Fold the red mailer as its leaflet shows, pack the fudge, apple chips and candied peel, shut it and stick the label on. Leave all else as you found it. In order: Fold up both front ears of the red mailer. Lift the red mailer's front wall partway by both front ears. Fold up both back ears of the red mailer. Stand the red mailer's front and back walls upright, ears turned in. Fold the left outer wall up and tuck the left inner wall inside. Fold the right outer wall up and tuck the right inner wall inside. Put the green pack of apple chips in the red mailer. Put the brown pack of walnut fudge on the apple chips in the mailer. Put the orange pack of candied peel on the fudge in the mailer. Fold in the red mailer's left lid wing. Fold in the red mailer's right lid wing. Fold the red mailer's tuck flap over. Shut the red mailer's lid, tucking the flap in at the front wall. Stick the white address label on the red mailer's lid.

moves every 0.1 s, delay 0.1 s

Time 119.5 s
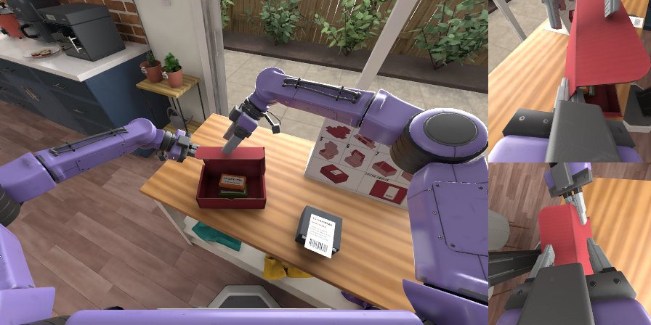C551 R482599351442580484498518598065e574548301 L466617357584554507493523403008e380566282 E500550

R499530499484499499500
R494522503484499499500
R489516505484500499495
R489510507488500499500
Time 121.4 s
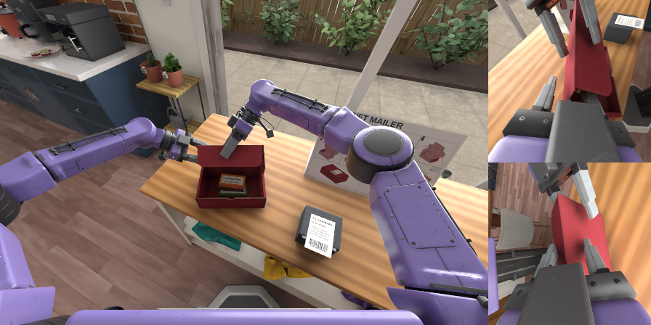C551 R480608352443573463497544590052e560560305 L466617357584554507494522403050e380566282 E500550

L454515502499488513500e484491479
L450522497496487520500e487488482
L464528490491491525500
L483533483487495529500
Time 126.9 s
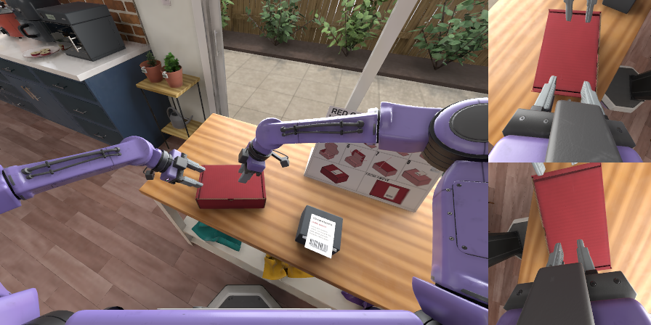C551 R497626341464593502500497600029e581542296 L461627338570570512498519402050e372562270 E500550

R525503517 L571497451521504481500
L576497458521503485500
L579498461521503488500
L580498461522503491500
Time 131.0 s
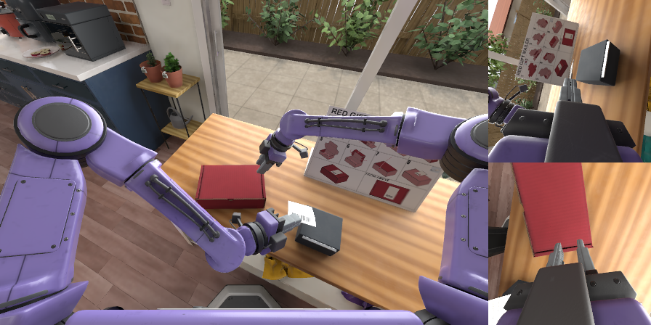C551 R512626349462593503500496600029e589545293 L531615299582535544486588456000e426542300 E500550

L433504550501486500500
L432504550501486500500
L432504550501486500500e442504471
L432503550501486500500e443506467
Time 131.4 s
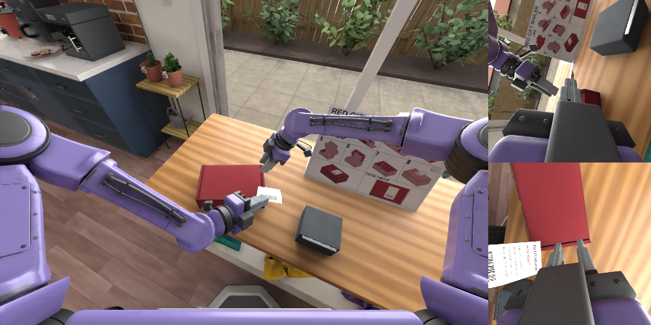C551 R514625350462593503500496600029e591546293 L510616315575534556493589455000e406543295 E500550

L436503547501487500500
L453502534
R501499500 L473501519500495500500
hold
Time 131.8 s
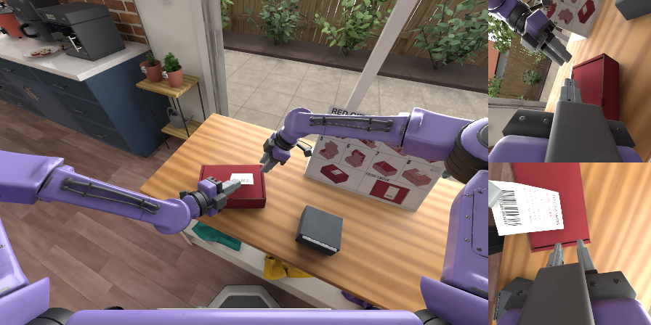C551 R514625350462593503500496600029e591546293 L490617330567533566499590455000e390545285 E500550

hold
hold
L500500500
R499500500 L499508501500499500500
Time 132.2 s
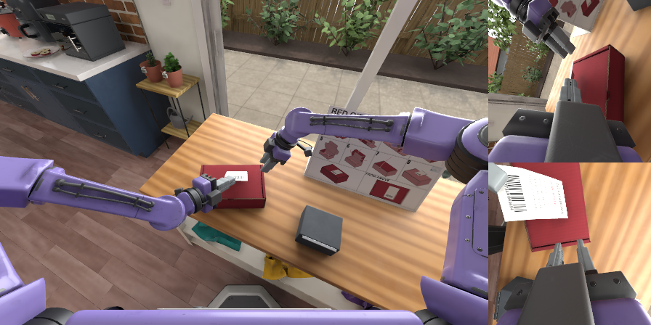C551 R514625350462593503500496600029e591546293 L487617332566534567500589455000e388545283 E500550

L499521503499499500500
L499531504498498500500
L499534503498499500500
R490503499 L499533502498499500500e504522513
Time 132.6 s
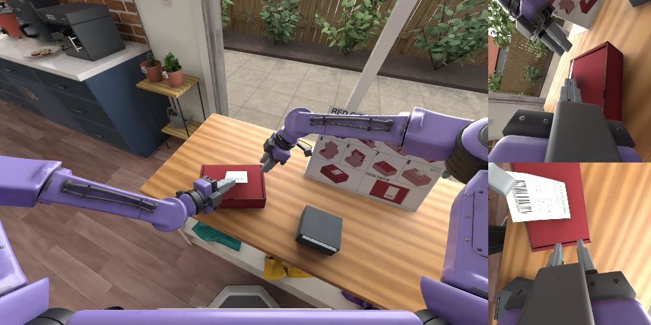C551 R514625350462593503500496600029e591546293 L487622332565534568500589455000e389548286 E500550

R472507497499499500500 L499531501498500500500e502523510
R453511495 L499525500
R442514495 L499516500
R440516495e457508518
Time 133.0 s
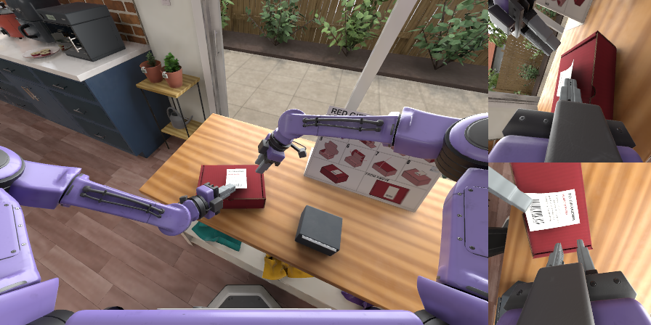C551 R508627350462593502499497600029e586546295 L487632333565536567501588453000e390555290 E500550

R444517496
R455520496
R471522497
R486520499
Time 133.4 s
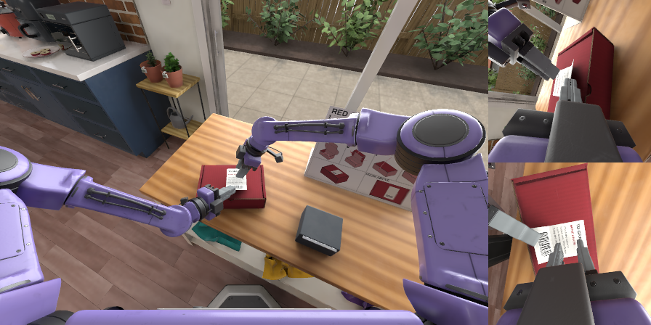C551 R491632349463593502499498600029e573549301 L487634333565536567501588453000e391556290 E500550

R496514500
hold
hold
hold
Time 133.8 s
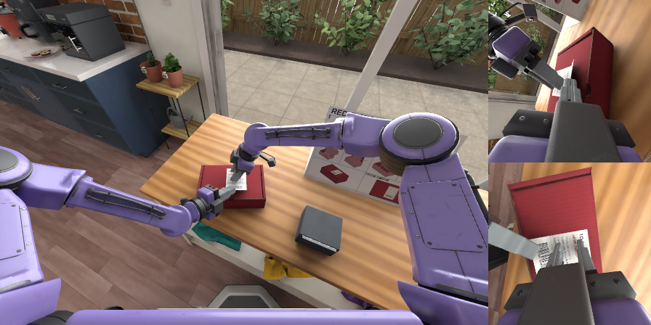C551 R487636348462593502499498600029e569551302 L487634333565536567501588452000e391556290 E500550

L500499500500500500510
L500499500500500500509
hold
hold
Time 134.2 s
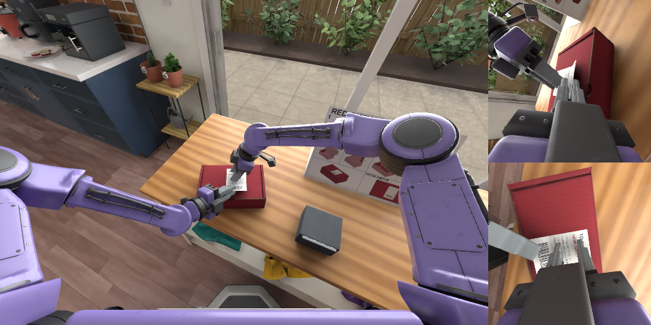C551 R487636348462593502499498600029e569551302 L487634333565536567501588452008e391556290 E500550

L493497494
L479492487500499500500
L464487485500498500500
L453484492500495500500e457493452
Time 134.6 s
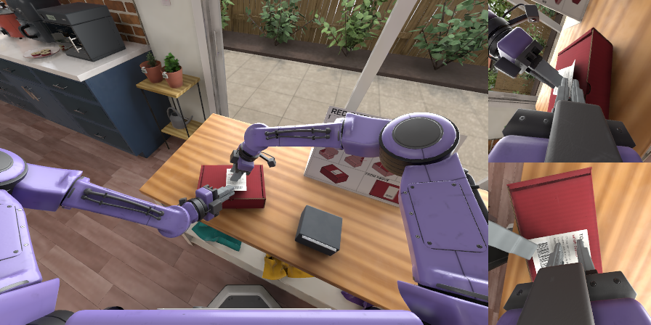C551 R487636349462593502499497600029e569551303 L486634332565536567501588452008e389556289 E500550

R500499500 L447483501500494500500
R500488499 L444484508500492500500
R500484489 L442484511500492500540
R500485471 L442484511500492500540
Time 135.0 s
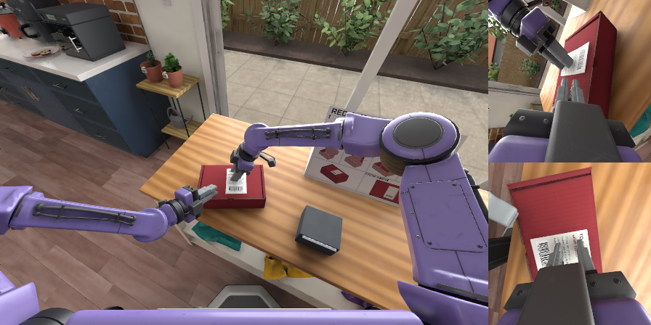C551 R487636348463593502499497600029e569551302 L469628330560536571503588452008e375553272 E500550

R501497463 L452486508500493500530
R501509471e506494497 L470491504e485508462
R501516486 L486496502e493506481
R501517497 L496500502500499500500e497504493
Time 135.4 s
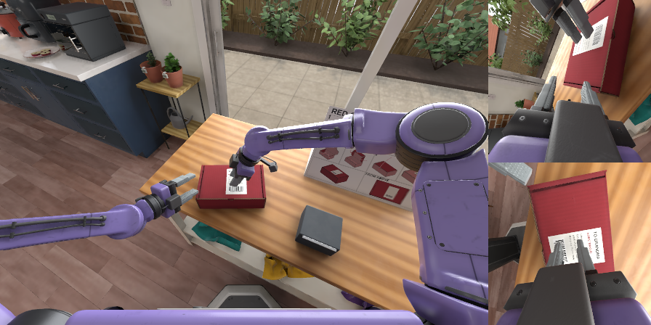C550 R487633340462593503499497600029e572545300 L454624333555536575507588453050e367555255 E500550

R501512500 Le499501498
hold
R503495499500500500531 L499500500
R507477500
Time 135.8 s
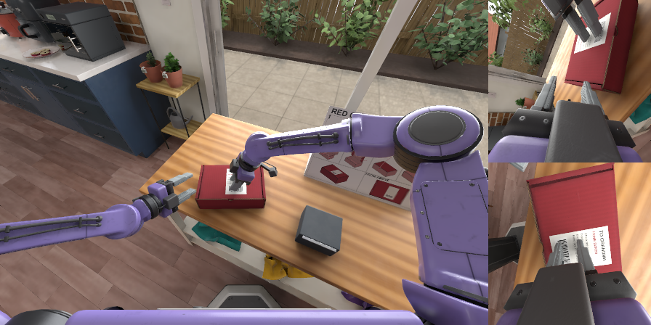C551 R487637339462593502499497600029e572547300 L452624333554536576507588453050e366556252 E500550

R518464503
R533460506
R548466507
R556472508
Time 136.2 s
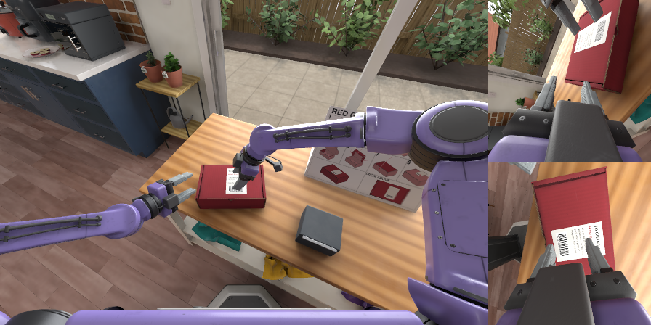C551 R491628339462593502499497600060e577542297 L452623333554536576507588453050e366556252 E500550

R559475510
R559476510e542500478
R549479508e535502481
R532486504
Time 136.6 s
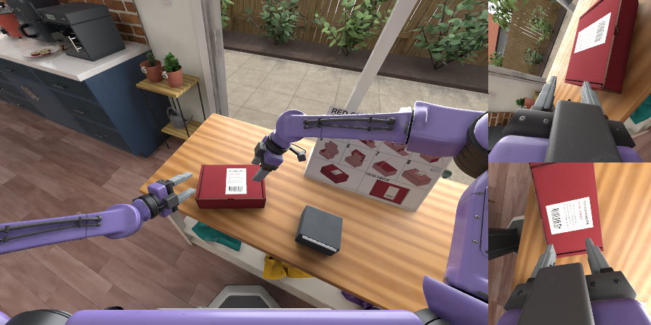C551 R509620342462592503499497600060e591540290 L452623333554536576507588453050e366556252 E500550

hold
hold
R501500501
hold
